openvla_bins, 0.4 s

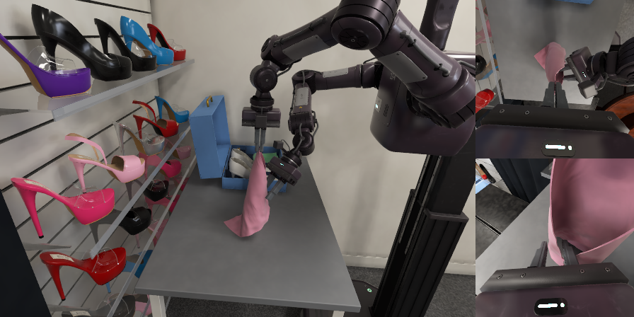R 91 115 886, -61 79 -5, -54 -37 76, 30. L 67 -35 842, -2 91 42, 100 5 -6, 2. Base. Camera 629, 2 -91 -42

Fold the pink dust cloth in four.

133 155 147 128 105 117 69 128 128 128 128 128 128 1 128 128 128
